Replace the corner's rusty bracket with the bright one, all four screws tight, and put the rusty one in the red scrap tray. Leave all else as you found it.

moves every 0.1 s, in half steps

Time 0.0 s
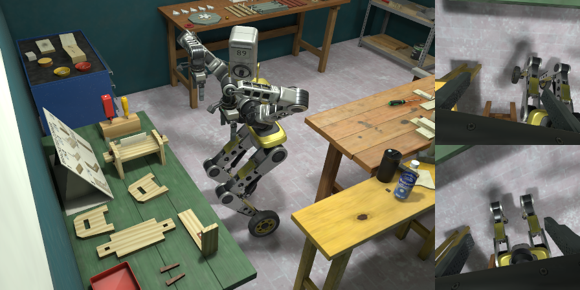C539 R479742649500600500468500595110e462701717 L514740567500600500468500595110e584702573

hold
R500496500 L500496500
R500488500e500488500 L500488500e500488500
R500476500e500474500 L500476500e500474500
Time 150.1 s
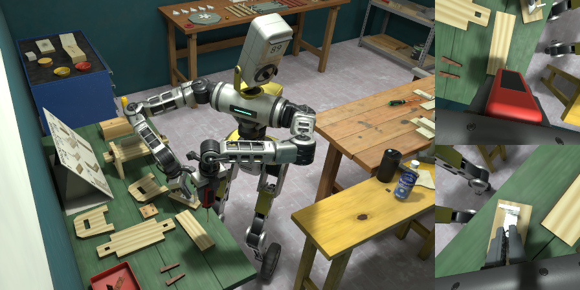C539 R475785517540592496490500400006e416725580 L494740473495600507583500555042e569689478

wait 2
R500504500
R500508500
R500508500
R500506500
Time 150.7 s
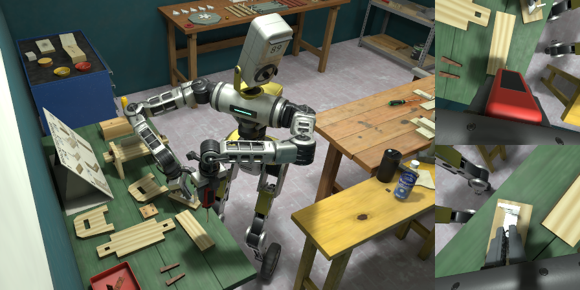C539 R475786517540592496490500400006e416726580 L494740473495600507583500555042e569689478

R500504500
hold
hold
R500502500500522500500e495492512
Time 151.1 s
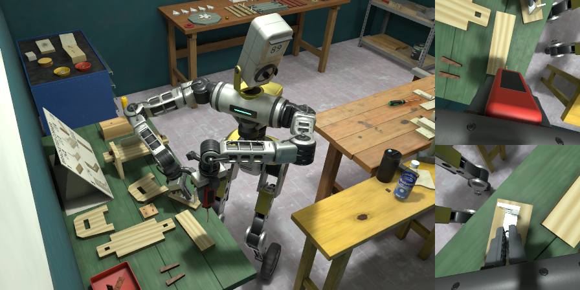C539 R475787517540592496490500400006e416726580 L495740473495600507583500555042e569689478

R499502498500546500500
R498502499500556500500
R498502499500558500500
R499502498500558500500
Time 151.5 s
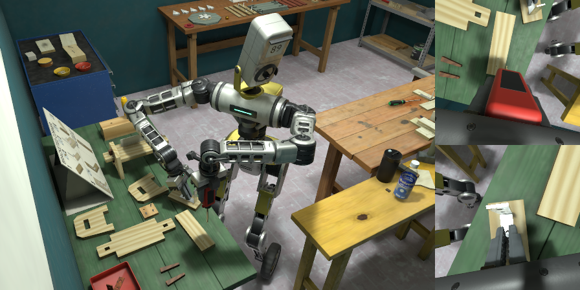C539 R475787517536591482455500411007e414725585 L495740474495600507583500555042e569689478

R499502498502556499500
R498502501502556499500
R498502501500554500513
R498502501500534500500
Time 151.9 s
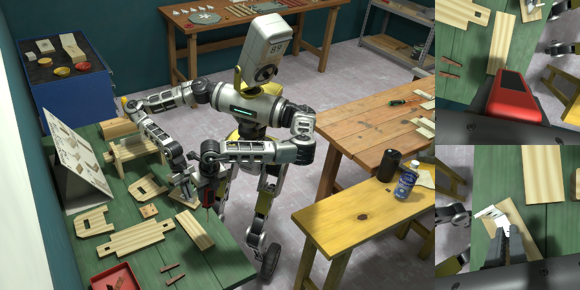C539 R475787516526592469423500436020e414727588 L495740473495600507583500555042e569689478

hold
R502498499
R502494499500500500500
R500476500
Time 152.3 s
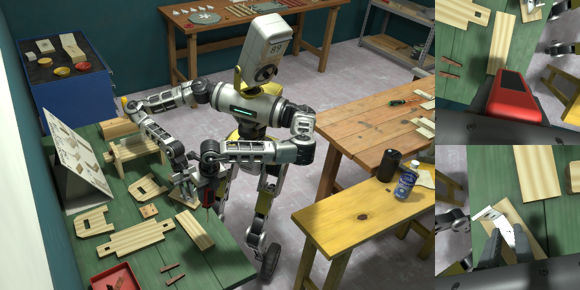C539 R475787516524592468420500440020e414727588 L494740473495600507583500555042e569689478

R501460502
R501468502
hold
hold
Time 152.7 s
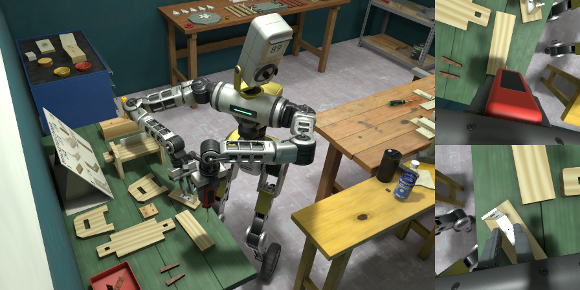C539 R475781517524592468420500441020e414725588 L494740473495600507583500555042e569689478

hold
hold
R462498489502500501500
R423494481505500503500
R403496476505500505500e493474519
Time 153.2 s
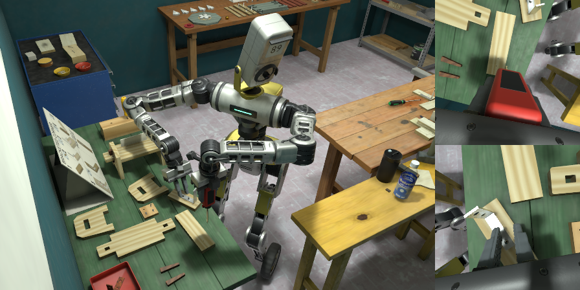C539 R467780514523592469420500441020e413723590 L495740473495600507583500555042e569689478

R403502478505500505500
R403504476505500505500
R405506478505500505500
R412514480505500505500
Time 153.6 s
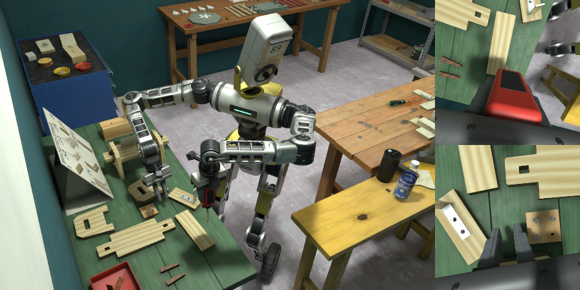C539 R446781510520594473420500440020e412720592 L494740473495600507583500555042e569689478

R427518484505502503500
R458514490
R484506496501500502500
hold
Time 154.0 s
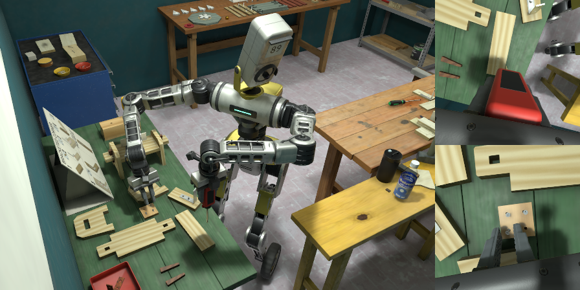C539 R436784507519595475420501441020e413721591 L494740473495600507583500555042e569689478

hold
R501510502490500494500
R501520502482500486500
R499524504479500483500
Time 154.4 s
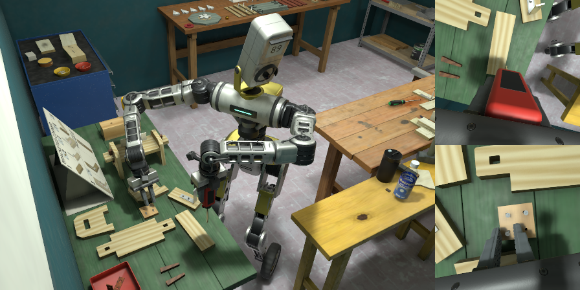C539 R436786507523592469420500440020e413722594 L495740473495600507583500555042e569689478

R497520503479500485500
R496514501485502491500
hold
hold
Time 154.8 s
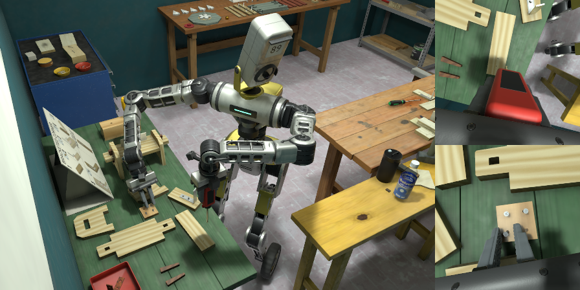C539 R436789508529587460419500441020e413724599 L494740474495600507583500555042e569689478

hold
R501498502500498500497
R501498502500498500497
hold
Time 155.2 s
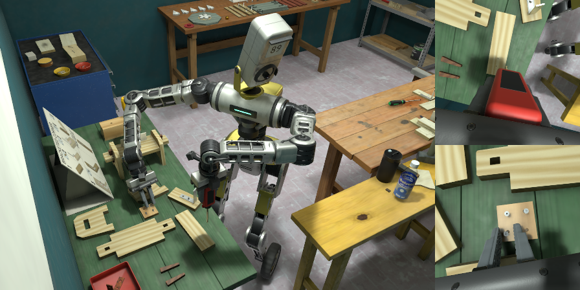C539 R436789508529587460420500440020e413724600 L494740473495600507583500555042e569689478

hold
R502500499500500500497
R502500499500500500497
hold
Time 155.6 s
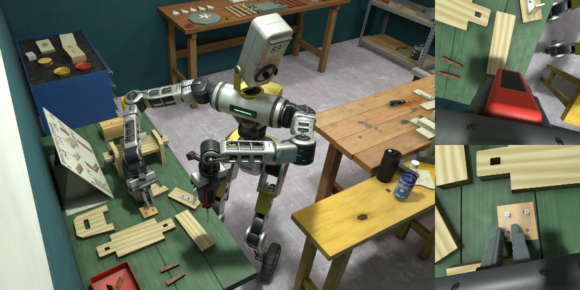C539 R436789508529587460420500440014e413724599 L494740473495600507583500555042e569689478

R500500500500500500497
hold
R500500500500500500497
hold
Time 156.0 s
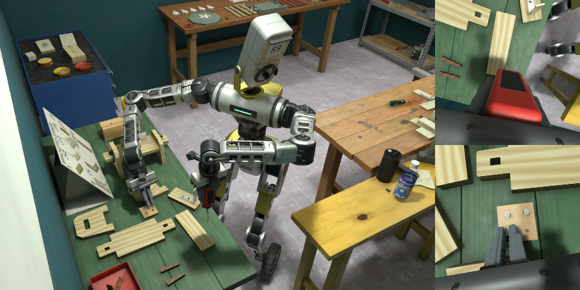C539 R436789508529587460420500440007e413724599 L494740473495600507583500555042e569689478

R500500500500500500497
R500498500
R498488501
R498476501
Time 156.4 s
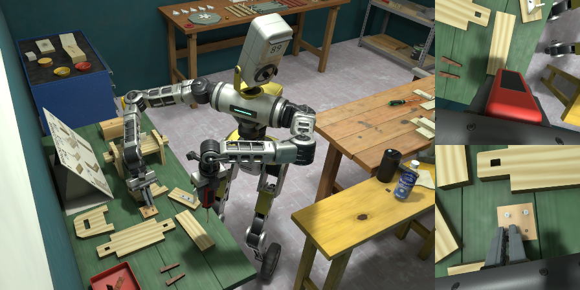C539 R436787508529587460420500440007e413723599 L494740473495600507583500555042e569689478

R500480500
hold
hold
hold
R526484512503482505500
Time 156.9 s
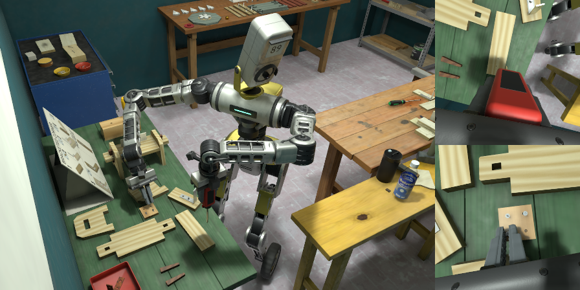C539 R436785508529587460420500440007e413722600 L494740473495600507583500555042e569689478

R553468521505466511500
R567466526506456513500
R569478527506454515500e499488473
R569486527506452515500
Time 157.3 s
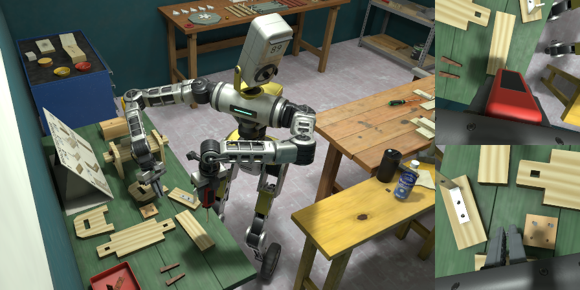C539 R449780513531591472440496420007e412720597 L494740473496600507583500555042e569689478

R569488527506452515500
R569490527506452515500
R567492526506454515500
R558506522506460513500
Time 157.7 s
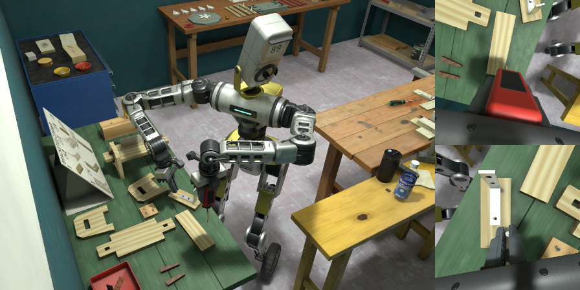C539 R463777518527595487472495404007e413720589 L494740473496600507583500555042e569689478

R544520517505470509500
R526528512503484503500
R510524506
R501514502500498500500
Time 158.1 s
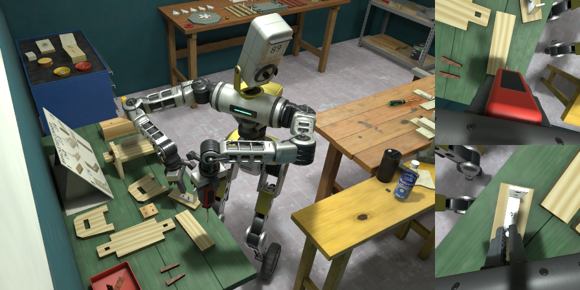C539 R469782521525597492486496401007e414722584 L494740473495600507583500555042e569689478

R500506500
hold
hold
R498506501
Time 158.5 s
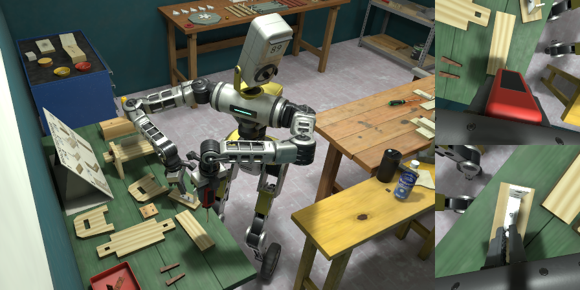C539 R469783521525597493487496401007e414723584 L494740473495600507583500555042e569689478

R498512499
R498512499
R499508498
R500508500
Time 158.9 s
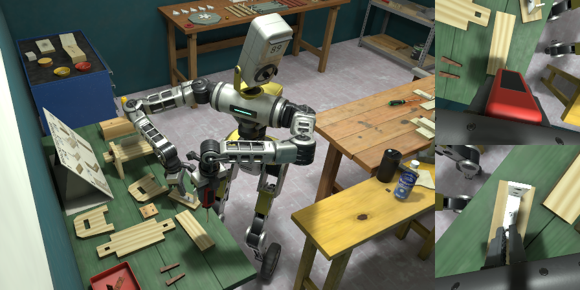C539 R469785521525597493487496401007e414724584 L494740473495600507583500555042e569689478

R500508500
hold
hold
hold
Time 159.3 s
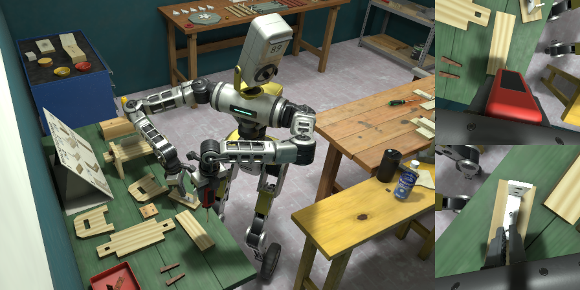C539 R469786521525597493487496401007e415724584 L494740473495600507583500555042e569689478

R500502500500524500500
R499502498500548500500
R499500498500558500500e497498511
R499500498500556500500
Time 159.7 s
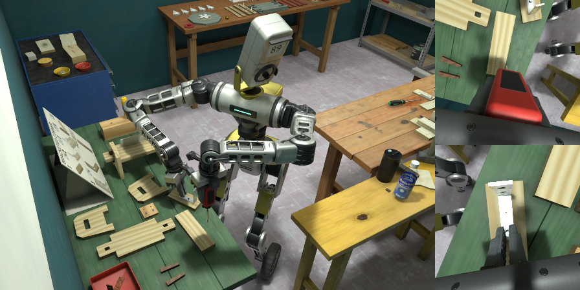C539 R469786520521597485456496410007e414724585 L495740473496600507583500555042e569689478

R498500499500556500500
R498502499500558500500
R498502499500558500500
R498502499500552500513
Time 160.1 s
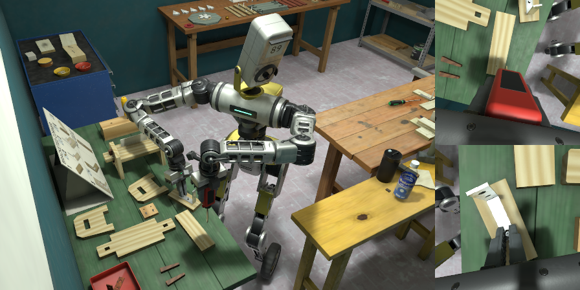C539 R468786520513597477423495436007e414725587 L495740473495600507583500555042e569689478

R500502500500534500500
hold
hold
R500496500
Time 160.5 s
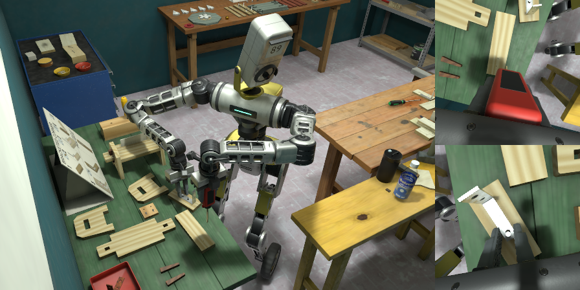C539 R468787520511597476417495444020e415726586 L494740473495600507583500555042e569689478

R500476500
R500458500
R500468500
hold
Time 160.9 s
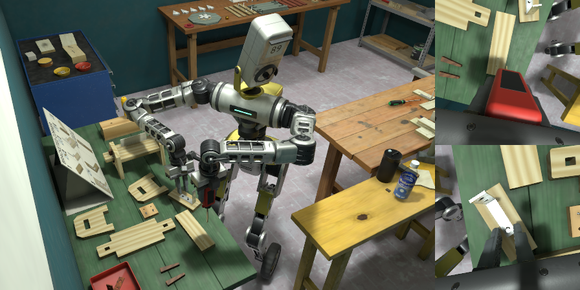C539 R468781520511597476417495444020e414724586 L495740473495600507583500555042e569689478

R500498500
hold
R501492498499500498540
R509460485492500494540 L498498499
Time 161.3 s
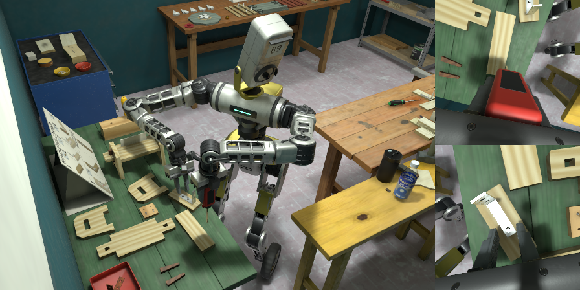C539 R469779519512596476417496444043e414724586 L494740473495600507583500555042e569689478

R516424467482500488540e496472499 L495498497
R527414447472500479520
R537422430464500472500
R542432423459500470500
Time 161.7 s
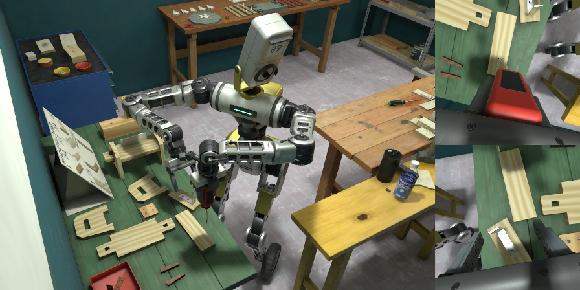C539 R475762507526586456417497445078e413720586 L494740473496600507583500555042e568689478

R541436421456500468500
R540440423454500467500
R540440423454500467500
R540440425456500468500
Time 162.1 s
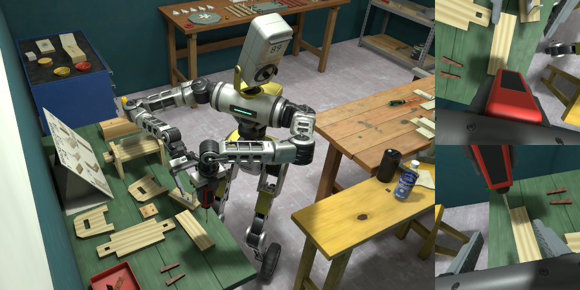C539 R483749491544559432416499445078e414725585 L494740473495600507583500555042e568689478

R536444433459500471500
R522464457474502480500
hold
R502498499498500499500
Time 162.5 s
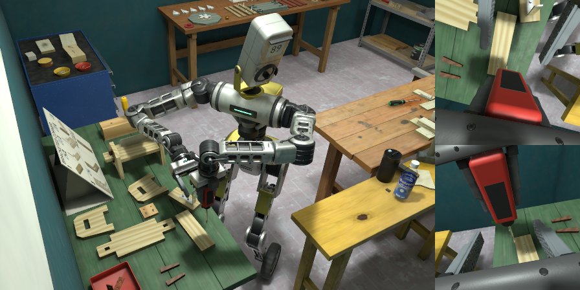C539 R487743483549543424416500446078e417730581 L494740473495600507583500555042e568689478

hold
R503504497
R516514475
R531528454e522518449
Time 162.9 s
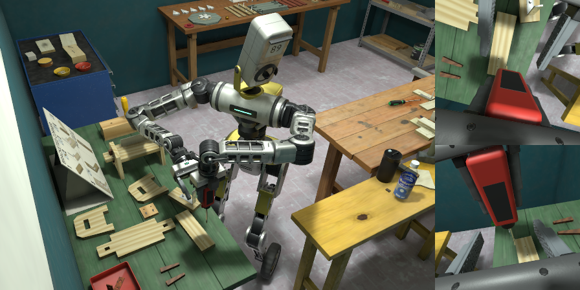C539 R490745480549543424416500446078e418731579 L494740473496600507583500555042e568689478

R539534444
R533530446
R515518463
R495508481
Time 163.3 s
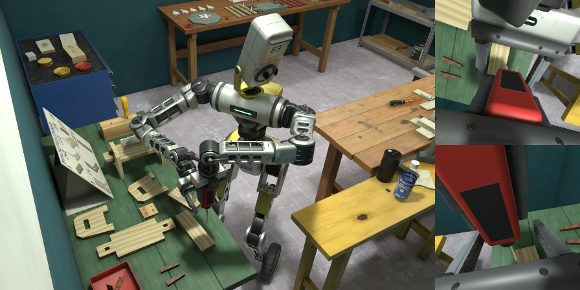C539 R495750470549543424416500446078e423735568 L494740473495600507583500555042e568689478

R482500488
R481498491
R488498493
hold
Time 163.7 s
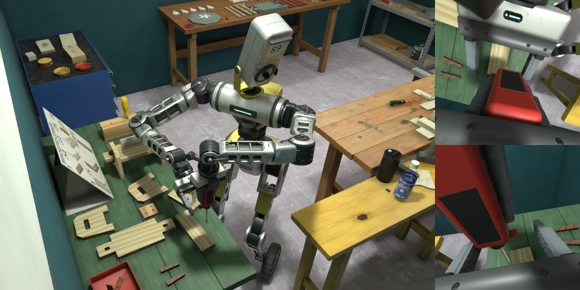C539 R492750468549543424416500446078e423733568 L494740473495600507583500555042e568689478

hold
hold
R511498511
R519496524
R498482548
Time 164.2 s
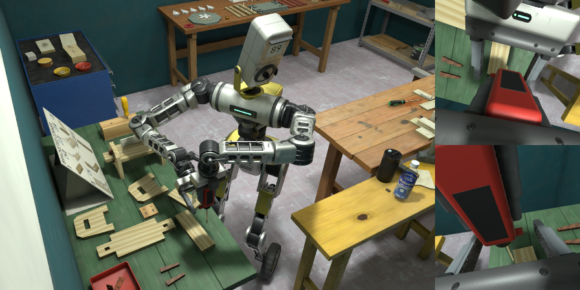C539 R494750471549543424416500446078e423734569 L494740473496600507583500555042e568689478

R469470568501498502500
R454486576503494505500
R452516575508490508500 L499492504498498501500
R453544572513488509500 L492466517500482500500
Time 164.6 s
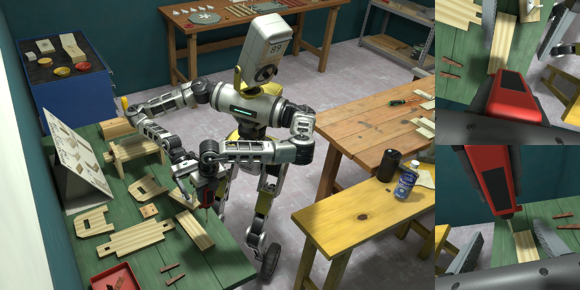C539 R486748486550546427418499443078e416728584 L494740473495600507583500556042e568689478

R453556572513486511500 L484440533500460500500
R454564574514484513500 L475444552500440500500
R454566574516484514500 L468466566500426500500e478460520
R453566572516484514500 L467486569500418500500e471464522
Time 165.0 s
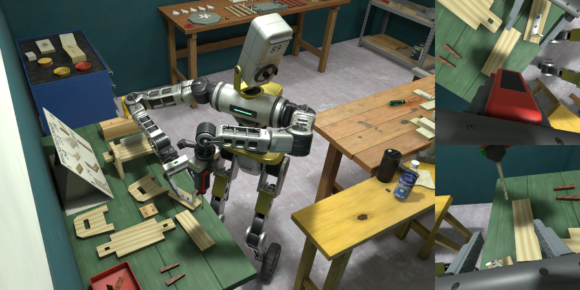C539 R477759499552556436424498436078e413724599 L490730481493600505561500579042e565682481

R453564572516484514500 L467494569502416499500e469468525
R453564572514484515500 L467498571502416499500e466470528
R453566572514484515500 L467496571500416500500e463468531
R453568571514484513500 L467500571500416500500e460468536
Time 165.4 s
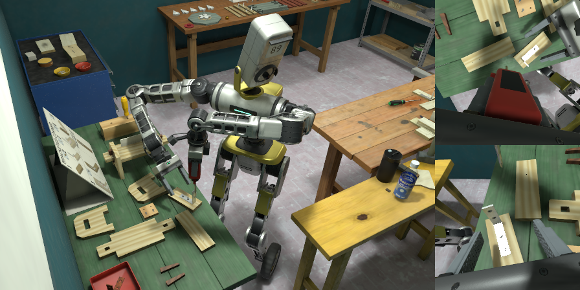C539 R466774517552569451433498426078e413721610 L482729498492600499496500600042e557675487

R457568563513486511500 L469504568500418500500e457470540
R469572548511490510500 L468516566502418499500e455476541
R479570530506492507500 L471528562502424499500e454484539
R491548515503496503500 L479550547500444500500
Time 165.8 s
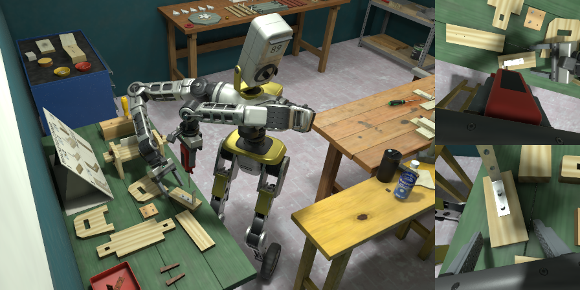C539 R459789527551576460439500421078e414722614 L475733512494600495442500581042e548670496

R497518505 L487566528501466502500
L495576512501484502500
L499574502
L500546500
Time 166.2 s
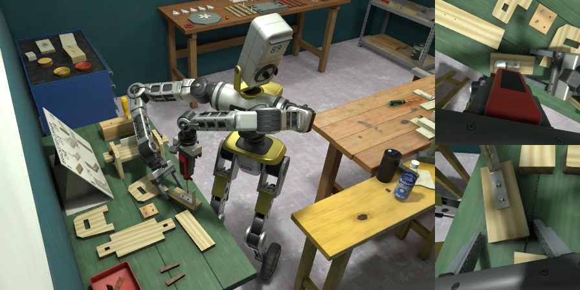C539 R459791528551576461439500420078e414722614 L473749516494600494429500571042e542675496

L502514499500500500500
hold
hold
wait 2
L498504501e497496505
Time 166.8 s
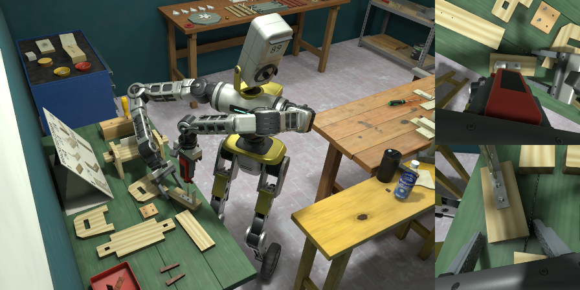C539 R459791528551577461439500420078e414722614 L474751516494600494429500571042e542676496

L498508501500498500500
L498510501
L500508500
hold
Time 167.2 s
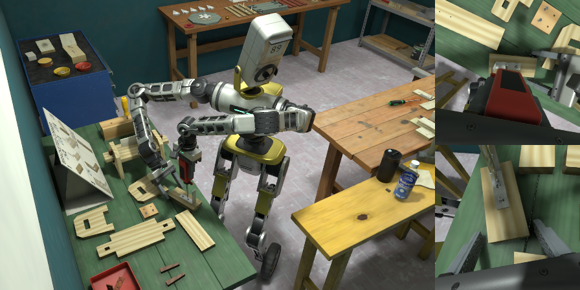C539 R459791528551577461439500420078e414722614 L473753516495600494429500570042e541676496

L500504500
L500508500
L500514500
L500518500
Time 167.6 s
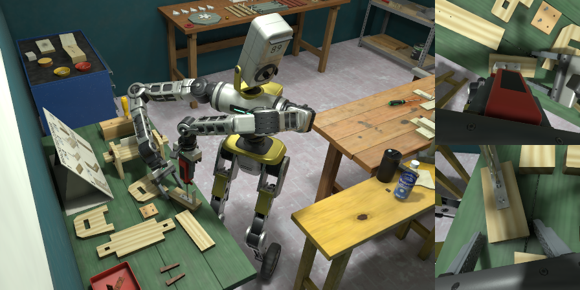C539 R459791528551577461439500420078e414722614 L473753516494600494428500570042e541676496

L500520500
L502522499
L502524499
L500526500
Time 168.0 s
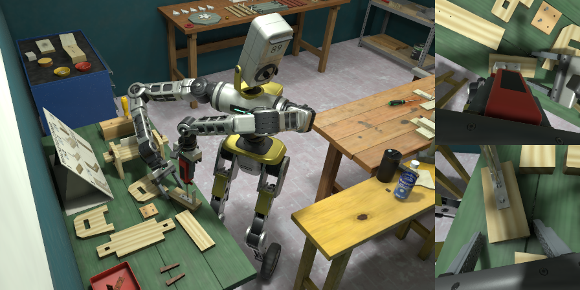C539 R459791528551577461439500420078e414722614 L473753516494600494428500570042e541676496

L500526500
hold
L500528500
hold
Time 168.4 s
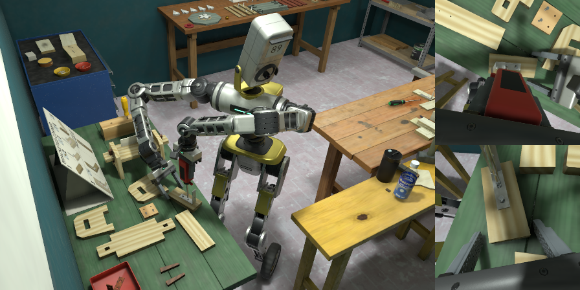C539 R459791528551577461439500420078e414722614 L473753516495600494428500570042e541677496

L499528498
hold
L500528500
L500528500
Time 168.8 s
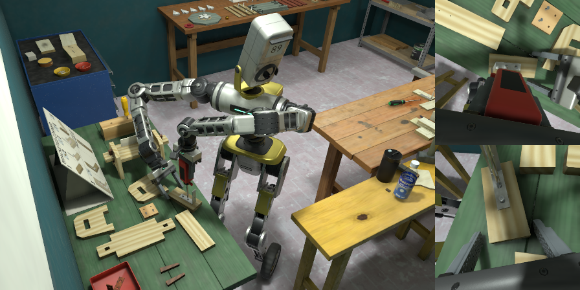C539 R459791528551577461439500420078e414722614 L473754516495600494428500570042e541677496

L500530500
hold
hold
hold
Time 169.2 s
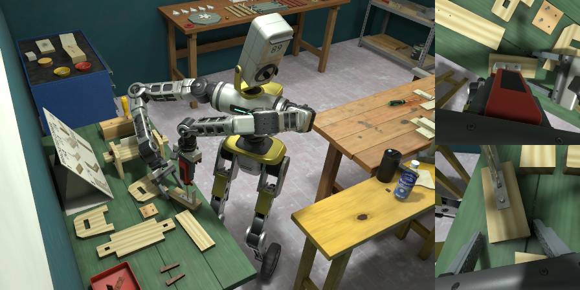C539 R459791528551577461439500420078e414722614 L473754516495600494428500569042e541677496

L500528500
hold
hold
hold
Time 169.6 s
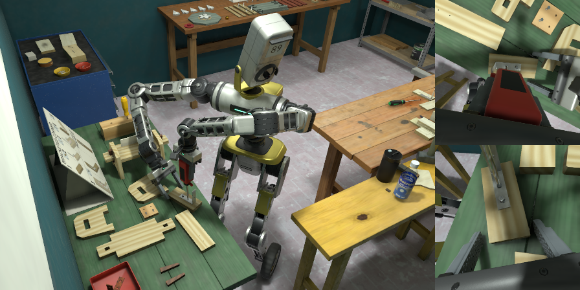C539 R459791528551577461439500420078e414722614 L473754516495600494428500569042e540677496

hold
hold
L500534500
L502540499
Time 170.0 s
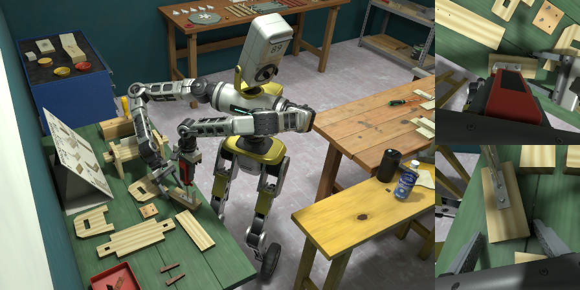C539 R459791528551577461439500420078e414722614 L473755516495600494428500569042e540678496

L502542499
L499542498
L499542498
hold
